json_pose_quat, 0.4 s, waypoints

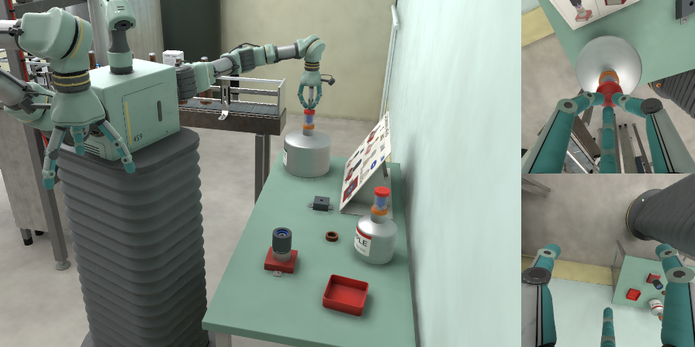R 345 -391 1282, 0 0 -100, 0 100 0, 142, tips 0 -82 147, 71 41 147, -71 41 147. L 235 772 1045, 0 0 -100, 51 -86 0, 14, tips 0 15 146, 13 -8 147, -13 -7 146. Base. Camera 1044 -887 1680, -47 75 -46, 84 54 1
{"right": {"position": [0.345, -0.391, 1.282], "rotation": [0.001, 0.000, -1.000, 0.000], "gripper": 0.142, "thumb": [0.000, -0.082, 0.147], "index": [0.071, 0.041, 0.147], "middle": [-0.071, 0.041, 0.147]}, "left": {"position": [0.235, 0.772, 1.045], "rotation": [0.001, 0.965, 0.262, 0.001], "gripper": 0.014, "thumb": [0.000, 0.015, 0.146], "index": [0.013, -0.008, 0.147], "middle": [-0.013, -0.007, 0.146]}, "base": [0.000, 0.000, 0.000]}

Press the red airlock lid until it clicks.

{"left": {"position": [0.274, 0.745, 1.062], "gripper": 0.055, "thumb": [0.000, 0.039, 0.146], "index": [0.034, -0.019, 0.147], "middle": [-0.033, -0.019, 0.146]}}
